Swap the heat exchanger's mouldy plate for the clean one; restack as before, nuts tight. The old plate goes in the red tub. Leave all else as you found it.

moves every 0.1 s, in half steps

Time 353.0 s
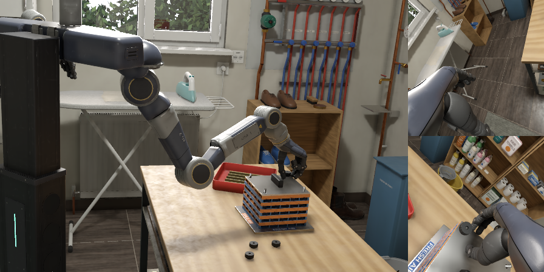C516 R580652674500600500592500540025t515526624i523565624m506567625r490540566l479539560e501634620 L374596743500600499447500415096t515512623i521394624m504394625r487393622l472396602e315606707

R514498533
R494498531i500502501
R485498536t502502500i501505501
R485498536t506504500
R472498517t507507500
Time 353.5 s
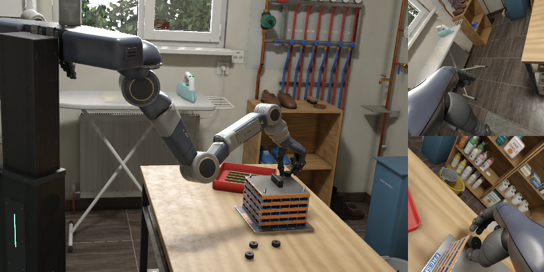C516 R580651683500600500592500540030t513522625i524566625m506567625r490540566l479539560e504632623 L373596743500600500447500415096t515512623i521394624m504394625r487393622l472396602e315606707

R463498491t505507499
R479500471t501502500i500501500
R505500464t499499500
R514502458m499495499
R514502458m499492498
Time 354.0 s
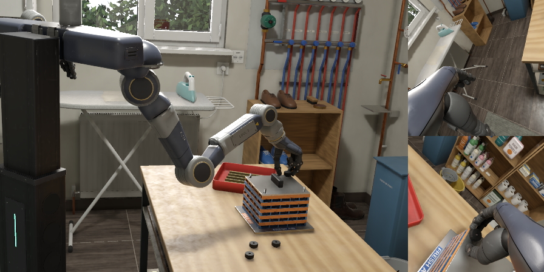C516 R577651679501600500591499541029t516527624i525570626m507572626r490540566l479539560e501635621 L373596744500600499447500415096t515512623i521394624m504394625r487393622l472396602e315606707

R525500478i499497500m500492498
R536500501t499500500i498493499m500497499
R520500522m500501500
R494500529i500499500m500502501
R485498536
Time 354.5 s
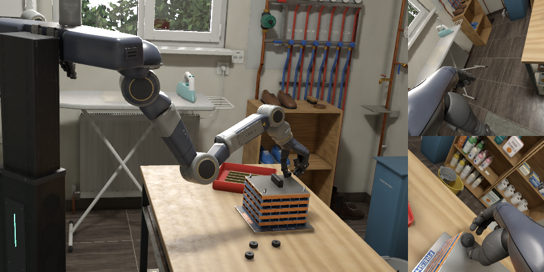C516 R582652679500600500592500540028t510524624i523566625m506567625r490540566l479539560e504632622 L374596743500600500447500415096t515512623i521394624m504394625r487393622l472396602e315606707

R483498537t506503500i500501500
R472498517t507507500
R463500493t506507499
R479500471t501502500
R505500464t499499500
